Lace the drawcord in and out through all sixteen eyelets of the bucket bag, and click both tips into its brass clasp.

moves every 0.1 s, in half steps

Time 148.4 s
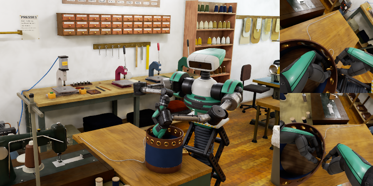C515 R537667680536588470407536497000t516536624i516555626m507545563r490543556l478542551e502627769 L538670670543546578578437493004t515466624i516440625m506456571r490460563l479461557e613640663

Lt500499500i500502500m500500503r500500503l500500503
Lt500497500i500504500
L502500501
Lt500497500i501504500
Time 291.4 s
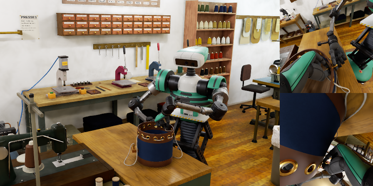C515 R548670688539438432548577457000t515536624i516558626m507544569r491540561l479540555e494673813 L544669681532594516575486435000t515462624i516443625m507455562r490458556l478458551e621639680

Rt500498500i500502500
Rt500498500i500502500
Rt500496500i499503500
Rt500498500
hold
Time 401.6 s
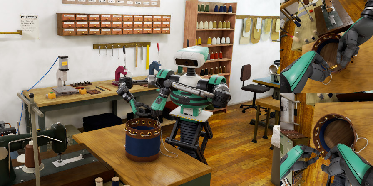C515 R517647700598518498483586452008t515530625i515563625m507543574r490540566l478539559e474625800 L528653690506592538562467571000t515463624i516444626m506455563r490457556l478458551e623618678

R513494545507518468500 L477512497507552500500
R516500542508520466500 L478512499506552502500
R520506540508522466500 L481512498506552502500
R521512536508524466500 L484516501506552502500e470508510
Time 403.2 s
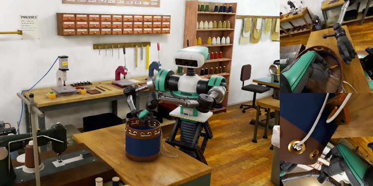C515 R529665708552442437543581461008t515530625i515563625m507543574r490540566l478539559e485654831 L519666689532593516583481447000t516463624i517444626m506455563r490457556l478458551e600629688

R504530491503516482500e531548509 L500510503502524507500
R502514497e516524505 L500504500500512503500
Re506510502
R503500500500500500500 L500498500
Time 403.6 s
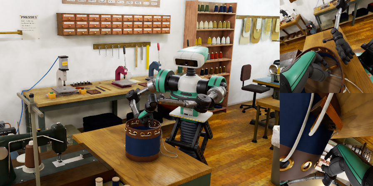C515 R530670706540438432547577457008t515530625i515563625m507543574r490540566l478539559e489661832 L519669689530594513574485434000t516463624i517444626m506455563r490457556l478458551e598630689

hold
hold
R500498497 L505500506502496501500
R499496494500498500500 L513502512502492501500
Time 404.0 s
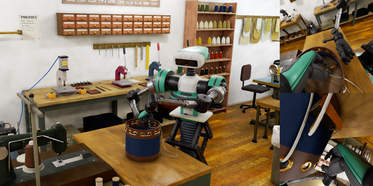C515 R530670706540438432547577457008t515530625i515563625m507543574r490540566l478539559e489662832 L519668690530595513575486435000t516463624i517444626m506455563r490457556l478458551e599630689

R499494492 L520500520
R500494490e505508494 L523500523
R500496490e508512496 L522500524
R500496493e505510496 L519500522
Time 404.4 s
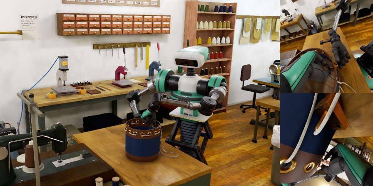C515 R530669704540438432548577458008t515530625i515563625m507543574r490540566l478539559e490663830 L523669694529595514576486437000t516463624i517444626m506455563r490457556l478458551e606633685

L512500514
hold
hold
hold
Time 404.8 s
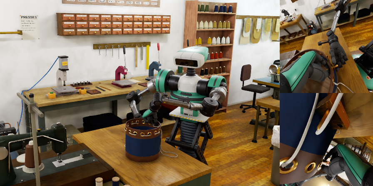C515 R530669703540438432548577458008t515530625i515563625m507543574r490540566l478539559e490663830 L525669696529595514576486437000t516463624i517444626m506455563r490457556l478458551e608634684

hold
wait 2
R500502500
hold
R502502501e508508503
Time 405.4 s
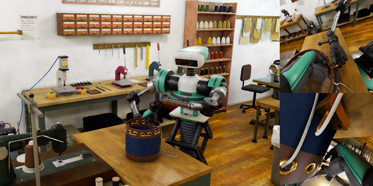C515 R530669703540438432548577458008t515530625i515563625m507543574r490540566l478539559e490664830 L525669696529595514576486437000t516463624i517444626m506455563r490457556l478458551e608634684

hold
R499500502
hold
R500500500t500503500i500497500
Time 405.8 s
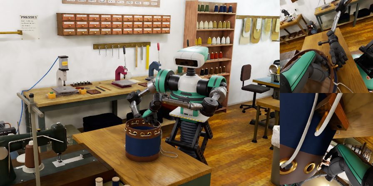C515 R530670703540438432548577458008t515530625i515563625m507543574r490540566l478539559e491664830 L525669696529595514576486437000t516463624i517444626m506455563r490457556l478458551e608634684

Rt500506500i501495500
R500500500
Rt500505500i501495500
Rt500505500i500495500
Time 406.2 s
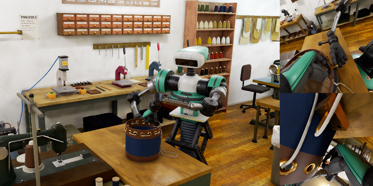C515 R529670703540438432548577458000t515536625i516558626m507543574r490540566l478539559e491664830 L525669696529595514576486437000t516463624i517444626m506455563r490457556l478458551e607634684

Rt500505500i500495500
Rt500503499i500497499
Rt500508497i501492497m500500499r500501498l501501499
Rt501512495i502488495m500500497r500500497l501500497
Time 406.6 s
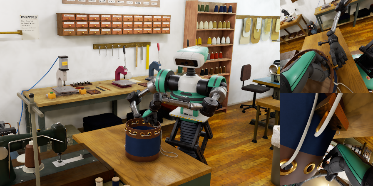C515 R529670703540438432548577458000t515537625i516557626m507543573r490540565l479539559e491664830 L525669696529595514576486437000t516464624i517444626m506455563r490457556l478458551e607634684

hold
Rt501513495i502487495m500500497r500500497l501500497
Rt501513496m500500497r500500497l501500497
Rm500500497
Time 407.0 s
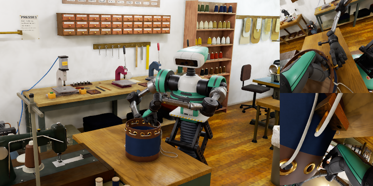C515 R529670703540438432548577458000t515538624i516556625m507544569r490540561l479539555e491664830 L525669696529595514576486437000t516463624i517444626m506455563r490457556l478458551e607634684

Rm500500497r500500497l500500498
hold
Rm500500497r500501497l500501498
hold
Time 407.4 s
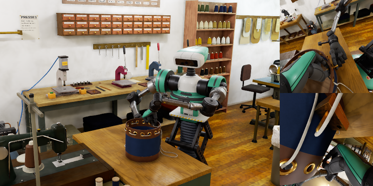C515 R529670703540438432548577458000t515538624i516556625m507544566r491540558l479540553e491664830 L525669696529595514576486437000t516463624i517444626m506455563r490457556l478458551e608634684

hold
Rm500500497r499501499l500501499 Lt500495499i501505499
Lt499500500i500501500
Lt500501500i500499500
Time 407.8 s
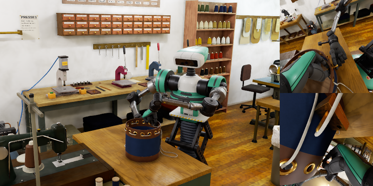C515 R529670703540438432548577458000t515538624i516556625m507544563r490541557l479541552e491664830 L525669696529595514576486437000t515464624i517443626m506455563r490457556l478458551e608634684

Rm500501499r500501499l500501499 Lt500502500i499499500
Lt501502500i500498500
Lt501503500i500497500
Lt500502500
